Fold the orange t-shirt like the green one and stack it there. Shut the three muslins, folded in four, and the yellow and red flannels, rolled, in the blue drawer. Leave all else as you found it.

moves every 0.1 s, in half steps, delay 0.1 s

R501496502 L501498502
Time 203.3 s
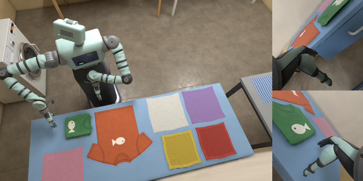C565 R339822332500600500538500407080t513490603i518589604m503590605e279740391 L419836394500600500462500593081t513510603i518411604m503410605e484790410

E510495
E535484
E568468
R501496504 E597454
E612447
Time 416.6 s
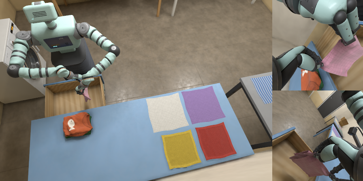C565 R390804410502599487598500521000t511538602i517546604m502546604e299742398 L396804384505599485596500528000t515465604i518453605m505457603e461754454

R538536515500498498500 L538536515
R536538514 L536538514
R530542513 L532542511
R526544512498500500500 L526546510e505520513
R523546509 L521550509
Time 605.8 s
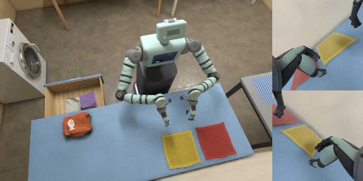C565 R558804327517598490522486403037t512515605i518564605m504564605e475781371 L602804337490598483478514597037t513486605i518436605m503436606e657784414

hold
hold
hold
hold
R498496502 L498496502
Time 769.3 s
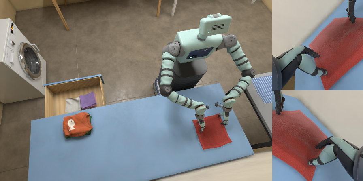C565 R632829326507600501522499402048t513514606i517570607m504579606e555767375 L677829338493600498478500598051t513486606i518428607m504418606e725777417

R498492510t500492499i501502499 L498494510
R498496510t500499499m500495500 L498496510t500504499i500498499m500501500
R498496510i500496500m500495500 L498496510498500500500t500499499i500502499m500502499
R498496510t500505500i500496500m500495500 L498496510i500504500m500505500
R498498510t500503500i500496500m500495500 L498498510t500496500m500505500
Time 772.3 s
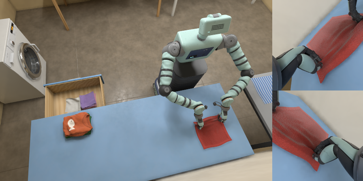C565 R631834327507600500522499403004t514534601i518549603m504553604e555770376 L676834340494600497479502598002t514464601i517450604m504449603e725780419

R498498502498502500500t500508497i500494498m500496499 L500498502498498500500t500493498i500508498m500503500
Rm500496499 Lt500492497i500509497m500503500
Ri499493498
R500500502m500497500 Lt501491497m500503499
Rt500508497 Li500509497
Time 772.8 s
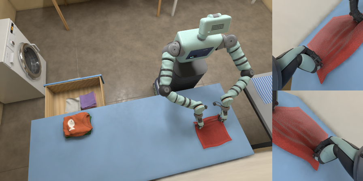C565 R631834327508600499521498402001t513535602i517548604m504550603e555771376 L676834340494600496478503597000t514464602i518451605m504451604e725780419

Rt501509497i500493498m500497500 Lm500503499
Li499510496
Ri500492498 Lt500491496m500503499
R498496502t501510496m500497499 L500494502
R498488502498500500500m500496499 L500486502498500500500
R499476504496500499500t501511496i500492497 L499476504496500499500
R498466508494500499500e493482496 L498468508494500499500
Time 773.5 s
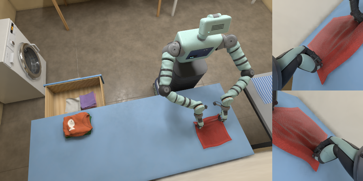C565 R631832327508600498521496402001t514535602i518547604m503548604e554770376 L676832340494600495478504597000t514464602i517451605m504452603e725780419

R497462512492500498500i499491497 L497462512492500498500
R497458514490500498500i499491497m500496499 L497458514490500498500
R497466512492500498500t500511496 L497466512492500498500
Rt501512495
R500494502i500491496m500496498
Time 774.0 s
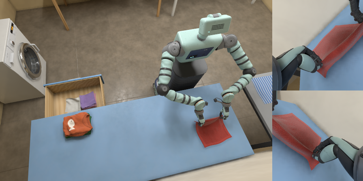C565 R630824330509599491521490403000t514535603i517547605m503548605e550766376 L676824342495599488478511597000t514464602i517451605m504452604e728778421

Rt501513495i500490496
L500496502
hold
hold
R500498502m501496499
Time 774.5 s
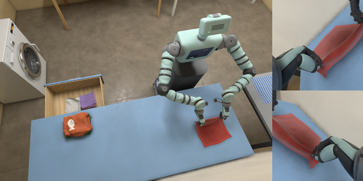C565 R630824329509599492521490403000t515535603i519547605m503547604e551766376 L676824342495599488478510597000t514464602i517451605m504452604e728778421

hold
hold
hold
Rm500496498
R499492504 L499494504
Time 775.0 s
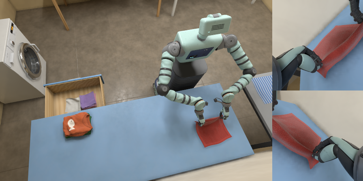C565 R630824329509599492521490403000t515535603i519547605m504547605e551766376 L676824342495599488478510597000t514464602i517451605m504452604e728778421

R498486508498500500500 L499488506498500500500e503490497
R497480512 L498478510
R495472515496498499500 L499470514496502499500
R494464519496498499500 L499464516
R493456523494500499500 L496458520494500499500
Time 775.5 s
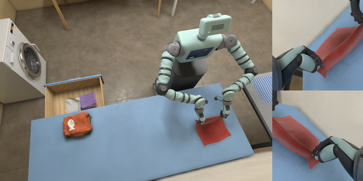C565 R630818332510599489522487403000t515535603i519547605m503547604e548764376 L675818345496599486479513597000t514464602i517451605m504452604e731775421

R494452525494500499500 L495452521493500496500
R494452527494500499500 L495452523495500497500
R492454527492500498500e488476499 L495452523494500499500
R494452525492500498500 L495450523492500498500
R494452525492500500500 L494452525492500498500m500503499
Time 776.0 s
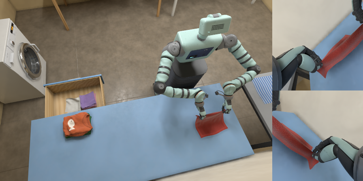C565 R628806339512598482522480404000t515535603i519548605m503547604e543758376 L674805350498598479479520596000t514464602i517451605m504452604e734771423

R494452527492500500500 L494454527492500498500
R494452525492500498500 L494452527492500498500
R494452525492500498500 L494452527492500498500
R494454527492500498500 L494452527492500498500e507478497
R494454527492500498500 L494454527492500498500t501491496e505478497
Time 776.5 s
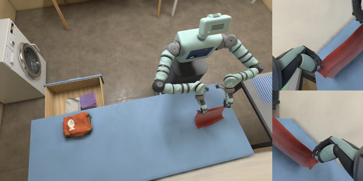C565 R627793345513596475521472406000t515535603i519548605m503547604e541753376 L673793357499596472479528594000t514464602i517451605m504452604e736767423

R494452529492500498500 L493454525490500498500e503482497
R494454529490500498500 L494452525490500498500
R494458527492500498500 L494458525492500498500
R494464525494500499500 L493464521494500499500
R496472520494500499500 L495472515495500497500
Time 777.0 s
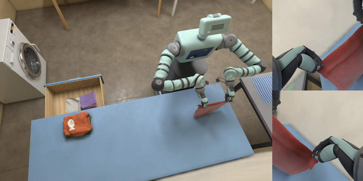C565 R625782352515593468521465409000t515535603i519548605m503547604e539748376 L671782363500593464480535591000t514464602i517451605m504452604e737762422

R497478514 L497478512
R498486510498500500500 L498486508498500500500
R499492506
L499496504
hold
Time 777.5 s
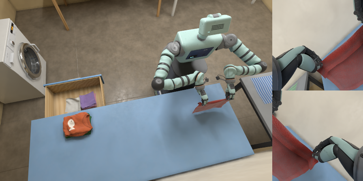C565 R625779354515593465521463410000t515535603i519548605m503547604e539746376 L671779365501593462480537591000t514464602i517451605m504452604e737761422

hold
hold
hold
hold
hold
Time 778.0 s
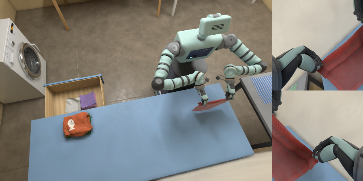C565 R625779354515593466521463409000t515535603i519548605m503547604e539746376 L671779365501593462480537591000t514464602i517451605m504452604e737761422

hold
hold
hold
hold
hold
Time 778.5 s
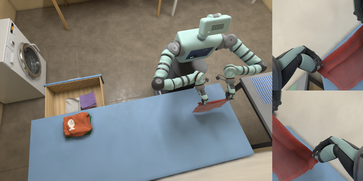C565 R625779354515593466521463409000t515535603i519548605m503547604e539746376 L671779365501593462480537591000t514464602i517451605m504452604e737761422

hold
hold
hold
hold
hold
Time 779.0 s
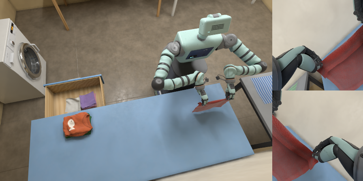C565 R625779354515593466521463409000t515535603i519548605m503547604e539746376 L671779365501593462480537591000t514464602i517451605m504452604e737761422

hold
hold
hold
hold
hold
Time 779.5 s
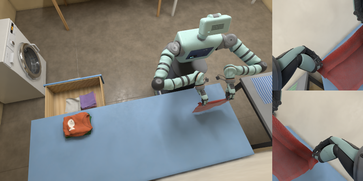C565 R625779354515593466521463409000t515535603i519548605m503547604e539746376 L671779365501593462480537591000t514464602i517451605m504452604e737761422

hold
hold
R500504502496500499500 L500504502498500500500
R500510502494500499500 L500510502496498499500
R500518502494502499500t500513495e502514498 L498516500492498498500
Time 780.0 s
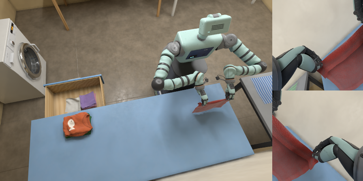C565 R625781354516592464521461410000t515535603i519548605m503547604e539748376 L671780365502592461480539590000t514464602i517451605m504452604e737762422

R500522498490502498500 L499522496490500498500
R502528492488500499500i498489496 L502530492488500497500
R503532486488500499500 L503532486488498497500
R505530479488502499500 L505528479489498495500
R506526473488502497500 L506526473489500495500
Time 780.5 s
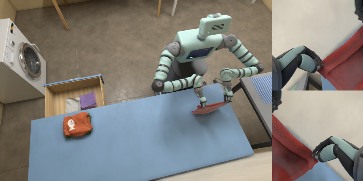C565 R625789350516587454519452414000t514536603i517548605m503547604e540755376 L672788360505588452480548586000t514463602i517451605m504452604e736769424

R506524471490500498500 L506524471491500496500
R506522471490500500500i500488495 L508524473491500496500
R506524473490500500500e510510500 L506524473490500498500e498502500
R506524475492500498500 L506524473490500498500
R506524473492500498500m500496498 L508524473491498496500
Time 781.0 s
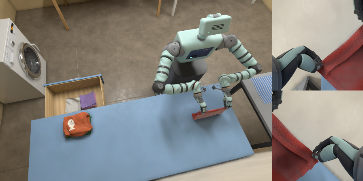C565 R627796341517583447518444419000t515536603i519548605m503546604e542759377 L674796351508583444482556581000t514463602i517451605m504452604e735771424

R506526473490502500500 L508526473493498496500
R506524473490502500500 L506524473492500498500
R506526473492500498500 L506524473492500498500
R506524473492500498500e515508497 L506524473492500498500
R506524473492500498500 L506526473492500498500
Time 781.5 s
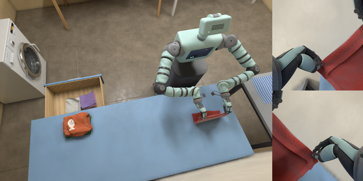C565 R629804333517578440517438424000t515536603i519548605m503545604e546764376 L676804343510578439483562577000t514463602i517451605m504452604e733775424

R506524473494500499500 L506526473494500499500e488504489
R506526473494500499500 L508524473494500499500e488502489
R504524472494500499500 L508524473494500499500e486506491
R504524472496500499500 L506526475496500499500e484508490
R506524473496500499500 L506524473496500499500e484508490
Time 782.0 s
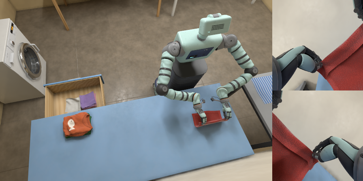C565 R631812324517575436516434427000t515536603i519548605m503545604e550767376 L678812335511575435483566573000t514463601i517451605m504452604e729777421

R506524473494500499500 L506524473494500499500e482508488
R504524472 L506524473
R506524471497500497500 L508522471496500499500
R506522471496500499500 L506522471496500499500
R506520473496500499500 L506522471496500499500
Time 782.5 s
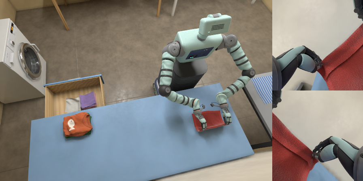C565 R633819315518572433516431430000t515536603i519548605m503545604e556771376 L680819326512572432484569570000t514463601i517451605m504452604e725779419

R506516475496500499500 L506518475496500499500
R505514479e523504499 L504512480
R503510486498500500500e519500498 L505508487498500500500
R502504490e514502501 L504506491
R501500496 L501500496
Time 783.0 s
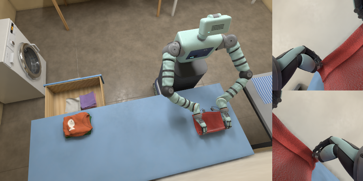C565 R634823309518571432515429431000t515536603i519548605m503545604e561773376 L681824320512571430484571569000t514463601i517451605m504452604e721781417

hold
hold
hold
R499504504500498500500 L500504502
R499510506 L499510504
R498510510 L498510510
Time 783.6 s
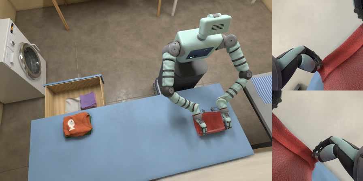C565 R634825309519571432516429431000t515536603i519548605m503545604e561774377 L681825320512571430484571569000t514463601i517451605m504452604e720782417

R497504514 L497506514
R496502518 L496502518498500500500
R493500521498500500500 L495500521
R493502521 L495502523498500500500e503504505
R495506521498500498500 L495506521498500500500
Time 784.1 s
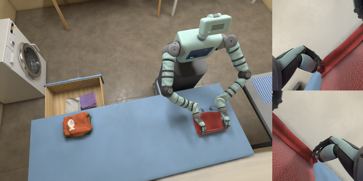C565 R633827313519570431516429432000t515536603i519548605m503545604e559776378 L680827324512570430484571568000t514463601i517451605m504452604e721784419

R496510520 L496510520
R496514518498500500500 L496514518
R497514516e503508503 L497512514
R497512514 L497512514
R498508510 L497510512
